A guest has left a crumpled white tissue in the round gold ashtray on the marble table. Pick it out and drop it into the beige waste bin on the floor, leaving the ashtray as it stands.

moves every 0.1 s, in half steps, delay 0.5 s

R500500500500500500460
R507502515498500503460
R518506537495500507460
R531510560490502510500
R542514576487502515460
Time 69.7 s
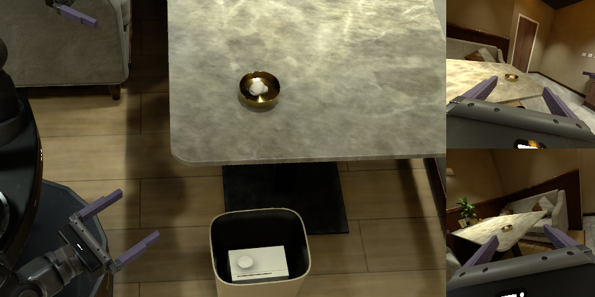C556 R469811419574507567566506425110e363745389 L440812564589507455455503411110e328755553

R546514585486502517460
R546514588484504516468
R543514588484504516500
R542514587486504517500
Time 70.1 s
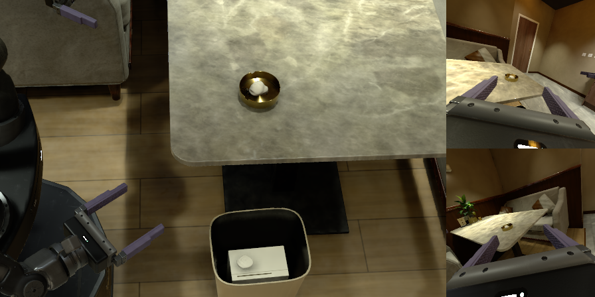C556 R472812424574511566566506425104e363745389 L440812565589507456455503411110e328755553

R544516587486504517500
R544516587486504517500
R544514587486504517500
R544514587487502515500
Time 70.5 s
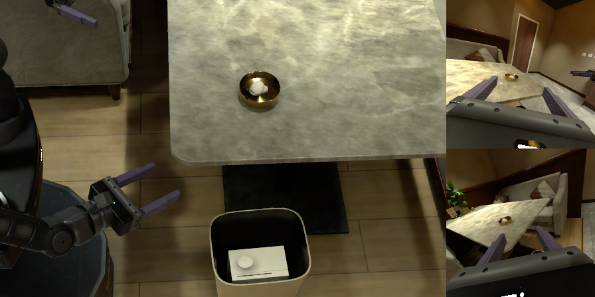C556 R482815443573527563564505424068e367744390 L440812565589507456455503411110e328755553

R536512571489502512500
R524506546492502509500
R517502529494502505500
R514502522495502504500
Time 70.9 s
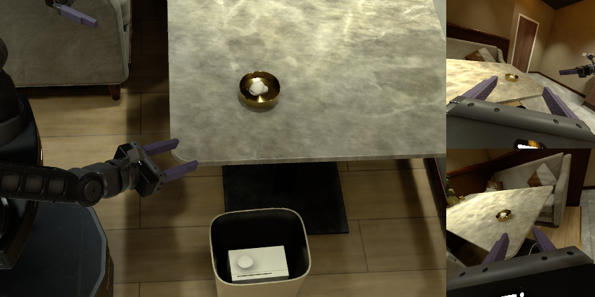C556 R492819463569543558562505422058e379741395 L440812565589507456455503411110e328755553

R513504524497500505500
R515506525497500505500e530508502
R518506527494500505500e541516490
R530508548492502509500e564526496
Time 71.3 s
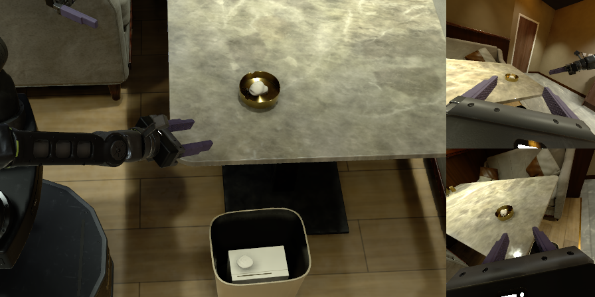C556 R499821477566554553560504420058e393740404 L440812565589507456455503411110e328755553

R540512572491502513500
R544516584487502515500
R543516586486502517500
R544518587487502515500
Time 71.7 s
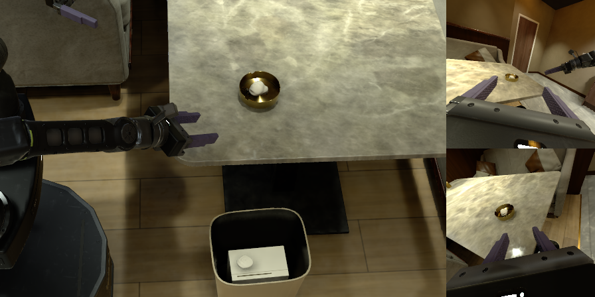C556 R502823483564558551560504420058e398741406 L440812565589507456455503411110e328755553

R546520585485502514500
R546520585485502514500
R543518581486502513500
R533514564490502510500
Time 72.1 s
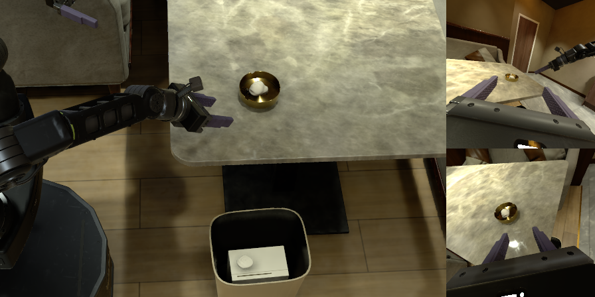C556 R511826498558569544558503419058e415749409 L440812565589507456455503411110e328755553

R521510544493502507500
R510504521
hold
R500496500
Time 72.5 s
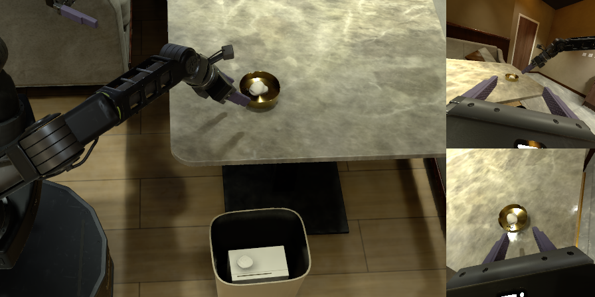C556 R522831517549580535557501418058e433762426 L440812565589507456455503411110e328755553

hold
R502500501500498500493
R512512511500496500500
R524526522501494498500
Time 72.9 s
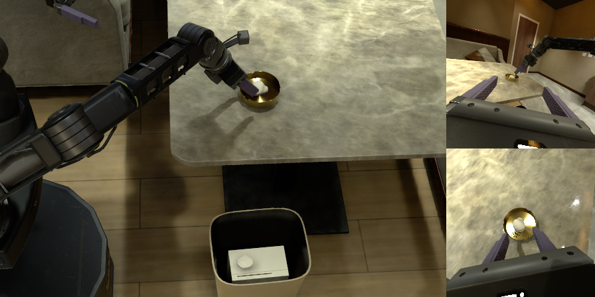C556 R526833525545584531556500417058e439774441 L440812565589507456455503411110e328755553

R528540527501494498500
R529544525501494498500
R524540519
R517530514
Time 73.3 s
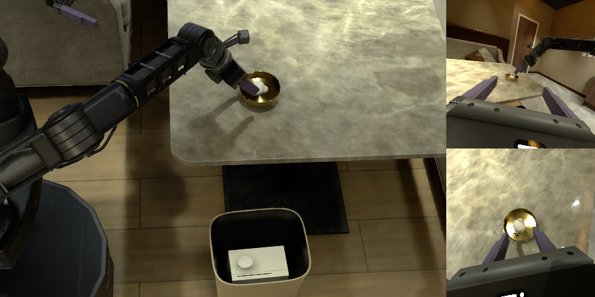C556 R527834526545584531557500418058e440776442 L440812565589507455455503411110e328755553

R512518508
R505510503
R502502501
hold
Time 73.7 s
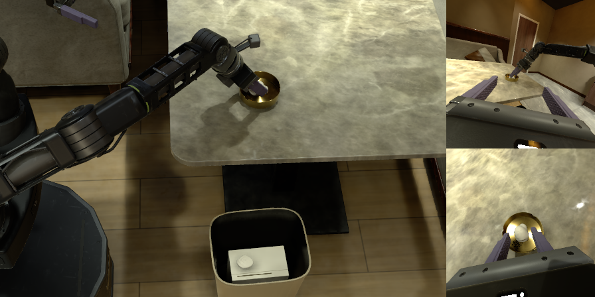C556 R533843531543584533560500420051e442785449 L440812565589507456455503411110e328755553

hold
R499498497500500500464
hold
hold
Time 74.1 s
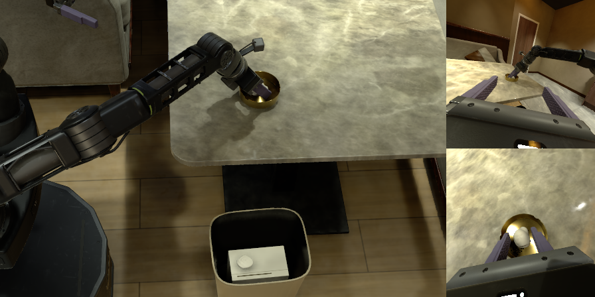C556 R535847533544584533560500420051e443791453 L440812565589507455455503411110e328755553

hold
hold
hold
R498498499
hold
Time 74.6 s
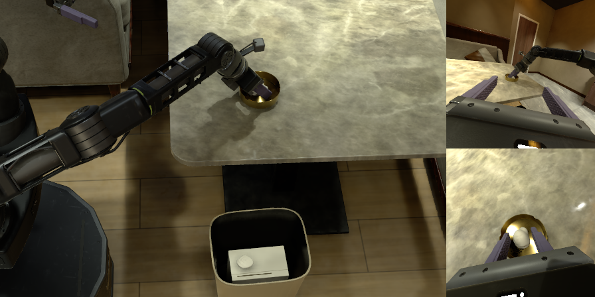C556 R535847533544584533560500420051e442791454 L440812565589507455455503411110e328755553

R498500499500500500495
hold
hold
hold
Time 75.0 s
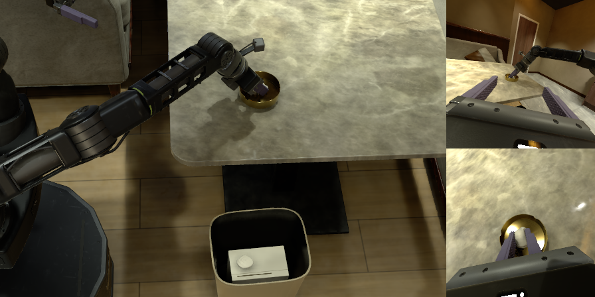C556 R535847533544583533560500420020e442791454 L440812565589507455455503411110e328755553

hold
hold
R498496499
R498478499
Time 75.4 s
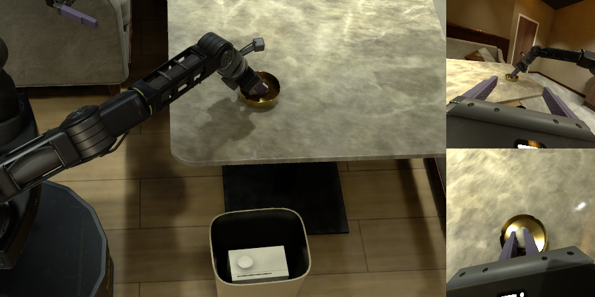C556 R535847533544584533560500420018e442791454 L440812565589507455455503411110e328755553

R497456498500500500496
R498432492500500500508
R501418484
R505430472
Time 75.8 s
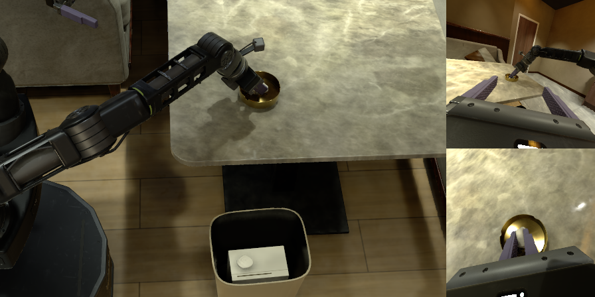C556 R535847533544584533560500420016e442791454 L440812565589507455455503411110e328755553

R505454465
R503476475
hold
L498498499
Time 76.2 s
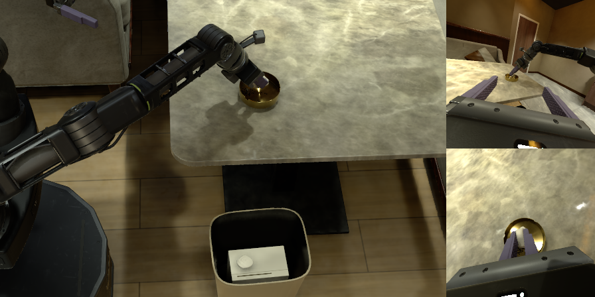C556 R535838533544584533560500420016e441790455 L440812565589507455455503411110e328755553

hold
hold
hold
hold
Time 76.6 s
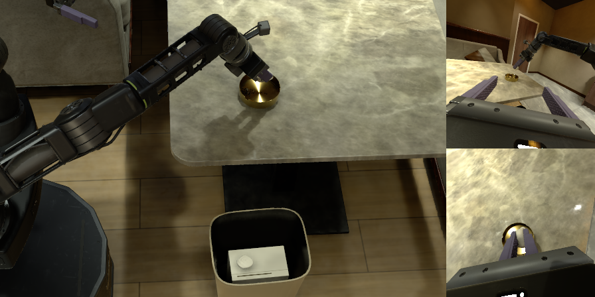C556 R536828527544584533560500420016e441786454 L440812565589507455455503411110e328755553

hold
R498496496
hold
R498496496
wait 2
R502498472
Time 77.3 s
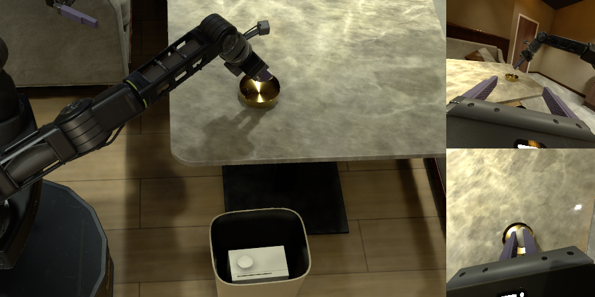C556 R536828527544584533560500420016e441786454 L440812565589507455455503411110e328755553

R505498443501502498500
R511496418501502498500
R514498403
R515504398500502500500e498470418
